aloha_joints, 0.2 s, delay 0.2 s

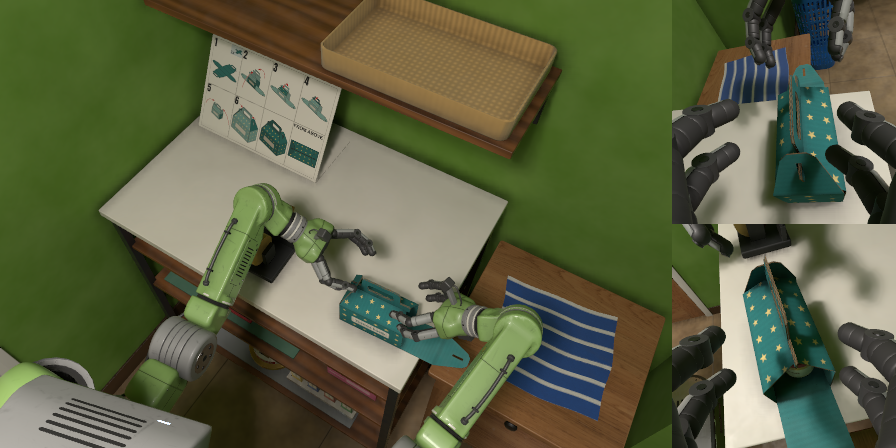R joints 13 15 62 32 102 -131 68, 619 -116 160, 13 78 -61, 96 -24 -11, 81, tips 19 -50 147, 18 47 147, -18 52 147, -18 -47 147. L joints 4 14 61 38 99 -119 45, 627 21 196, 15 -83 -53, -96 0 -27, 69, tips 19 45 146, 18 -40 146, -18 -42 147, -18 41 147. Torso joints 610. Base. Camera 78 -238 1232, 50 28 -82, 48 -87 -1
[0.065, 0.245, 1.069, 0.658, 1.721, -2.084, 0.777, 0.55, 0.019, 0.045, 0.146, 0.018, -0.040, 0.146, -0.018, -0.042, 0.147, -0.018, 0.041, 0.147, 0.224, 0.268, 1.080, 0.550, 1.784, -2.285, 1.190, 0.64, 0.019, -0.050, 0.147, 0.018, 0.047, 0.147, -0.018, 0.052, 0.147, -0.018, -0.047, 0.147, 0.610, 0.000, 0.000, 0.000]

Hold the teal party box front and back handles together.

[0.000, 0.378, 0.957, 0.482, 1.743, -2.047, 0.906, 0.44, 0.019, 0.038, 0.146, 0.018, -0.032, 0.146, -0.018, -0.035, 0.147, -0.018, 0.034, 0.147, 0.274, -0.154, 1.249, 1.040, 1.527, -2.160, 0.959, 0.79, 0.019, -0.058, 0.147, 0.018, 0.058, 0.147, -0.018, 0.059, 0.147, -0.018, -0.058, 0.147, 0.609, 0.000, 0.000, 0.000]
